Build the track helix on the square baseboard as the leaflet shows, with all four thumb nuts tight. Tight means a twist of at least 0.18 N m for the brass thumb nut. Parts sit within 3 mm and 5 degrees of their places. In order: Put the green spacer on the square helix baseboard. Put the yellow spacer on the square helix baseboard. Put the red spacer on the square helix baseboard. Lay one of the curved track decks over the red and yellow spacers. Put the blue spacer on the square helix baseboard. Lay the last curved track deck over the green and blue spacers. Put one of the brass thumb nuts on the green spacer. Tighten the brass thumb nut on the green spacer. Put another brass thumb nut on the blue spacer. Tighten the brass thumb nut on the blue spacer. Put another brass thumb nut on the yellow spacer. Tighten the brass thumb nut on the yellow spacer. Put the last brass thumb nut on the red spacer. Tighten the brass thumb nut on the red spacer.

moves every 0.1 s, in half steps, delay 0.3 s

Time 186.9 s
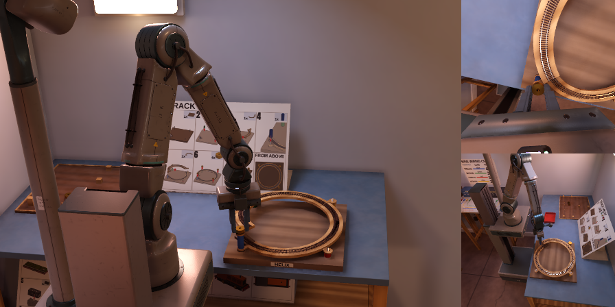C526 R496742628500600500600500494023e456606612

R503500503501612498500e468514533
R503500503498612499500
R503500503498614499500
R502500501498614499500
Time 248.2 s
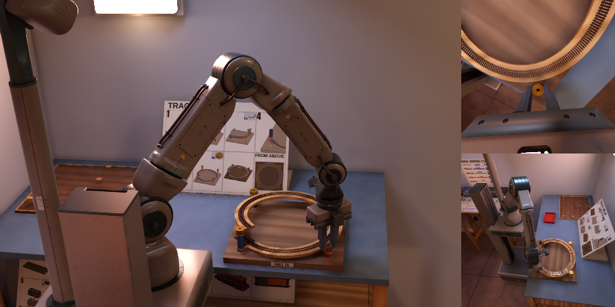C526 R554751617500600501597500526023e497625611

R502502501500614500500e482520548
R502502501498614499500
R502502501498614499500
R502502501500614500500
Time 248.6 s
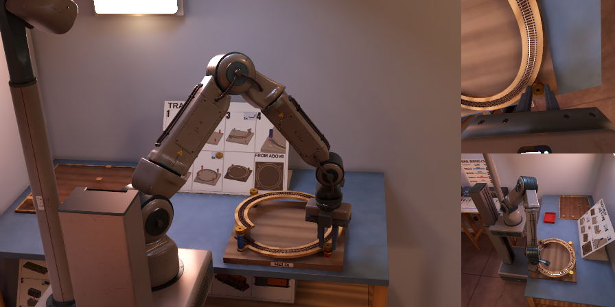C526 R554751617501600501584500445023e494628620

R502500501500614500500
R502500501498614499500
R502500501500614500500e483534547
R503500500500614500500
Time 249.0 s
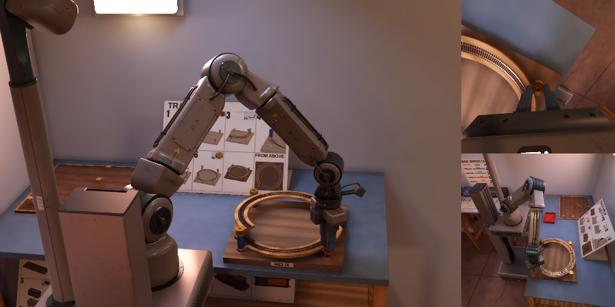C526 R554751617501600500515500401023e490632628

R503500500497612500500
R503500500497612500500
R503500500498614499500
R503500500500614500500e490536533
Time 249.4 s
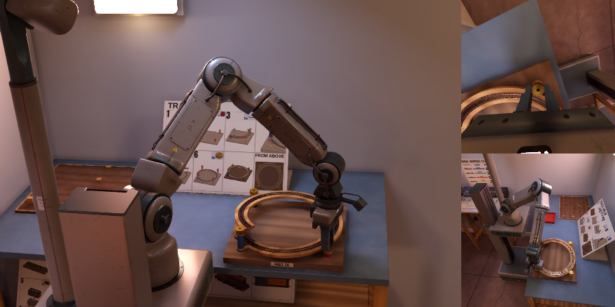C526 R554751617500600500437500423023e487639637

R503500500500612500500
R503500500497612500500
R503500500497614500500
R503500500498606499500e493532523
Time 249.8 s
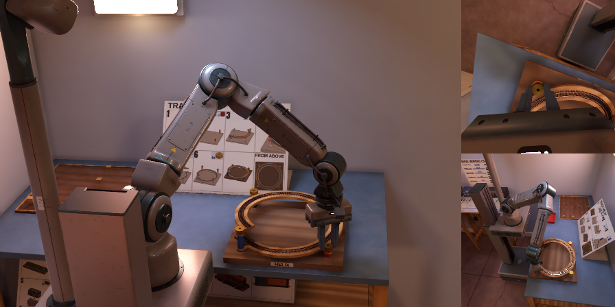C526 R554751617500600500400500495023e485646644

R503500500500566500500
R503500500500524500500
hold
hold
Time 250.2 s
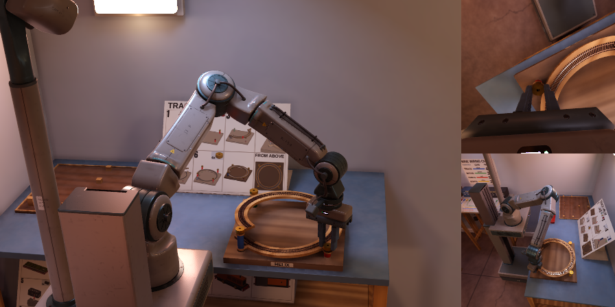C526 R554751617499600500425499567023e483652648

R503500500498500499515
R503500500498500499509
hold
hold
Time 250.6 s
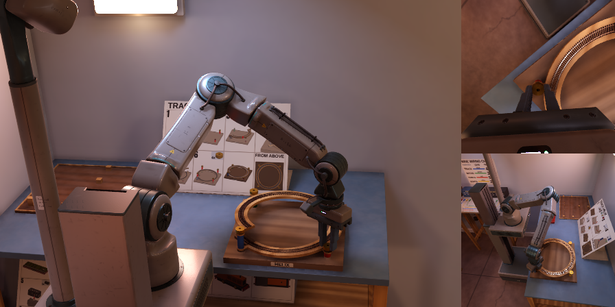C526 R554751617499600500429499570023e483652648

R498500499500492500500
R498500499502456501500
R498500499502416501500e506478484
R500498500500398500500
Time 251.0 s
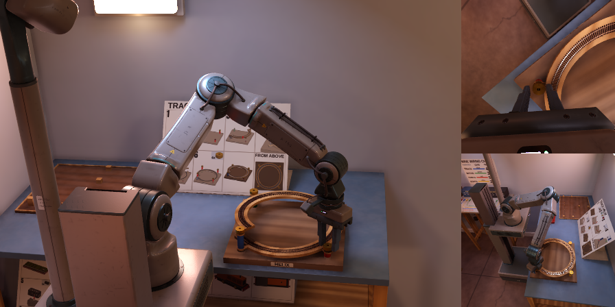C526 R555751617499600499428500570032e483652648

R499500502500394500500
R500500500500394500500e508470475
R501500498500394500500
R500500500502394501500e509472474
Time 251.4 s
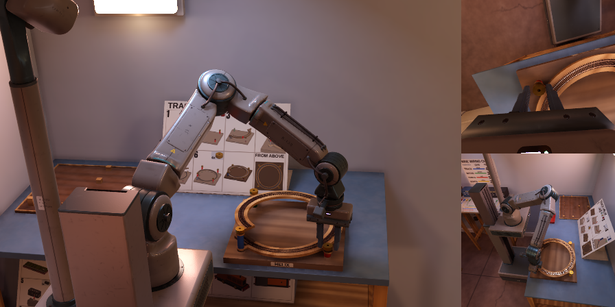C526 R554751617499600499401500517032e485646644

R500500500502394501500
R500500500500394500500
R500498500500396500500
R498498499500396500500e510474467
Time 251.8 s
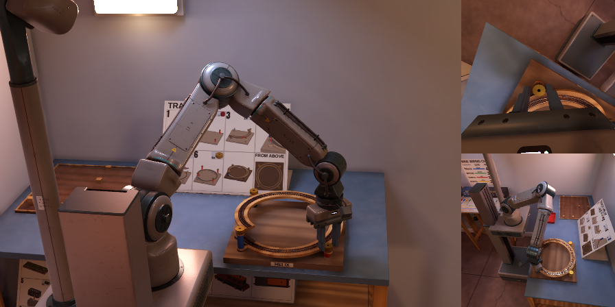C526 R554751617500600499419499442032e487640638

R500500500502394501500
R500500500502394501500
R500500500500394500500e512478465
R498500499500394500500
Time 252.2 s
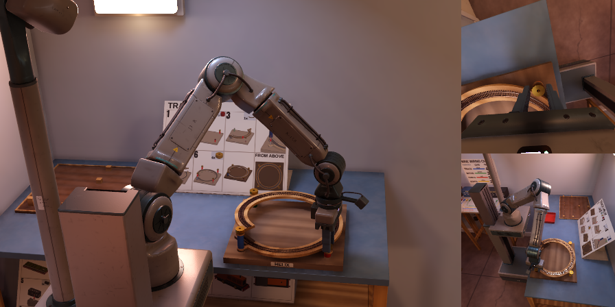C526 R554751617501600499483499401032e490634630

R499500502500394500500
R500500500502394501500
R500500500502396501500e515484465
R500498500500396500500
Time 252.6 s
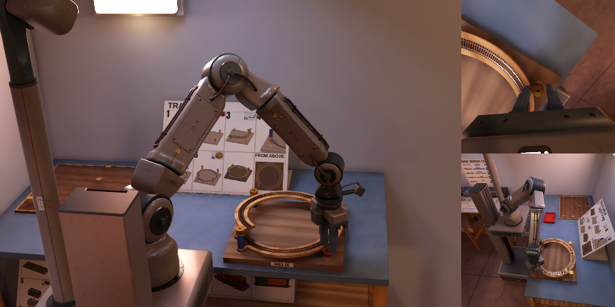C526 R554751617501600500558500419032e493629622

R499500502500394500500
R500500500500394500500
R500500500502394501500
R500500500502396501500
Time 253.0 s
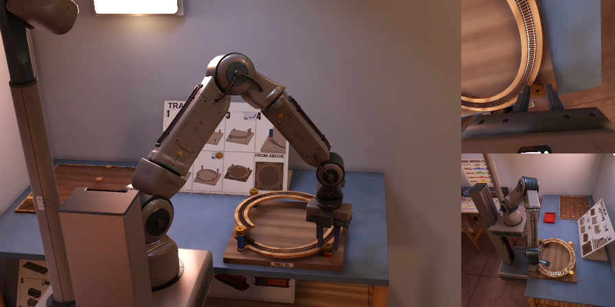C526 R554751617500600500599500483032e496626614

R500500500501402498500e512494468
R500498500501438498500
R497500500500478500500
R500500500
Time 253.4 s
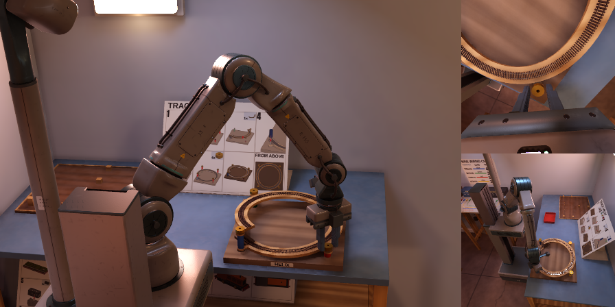C526 R554751617500600500582500557032e499624606

R500500500500500500486
hold
hold
hold
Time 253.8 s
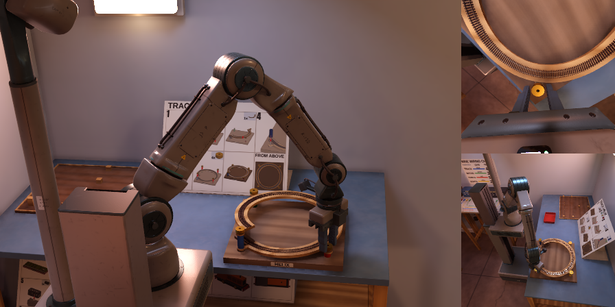C526 R554751617500600500570500572030e500624605

R500500500500508500500
R500500500500544500500
R500500500500584500500
R500500500500602500500
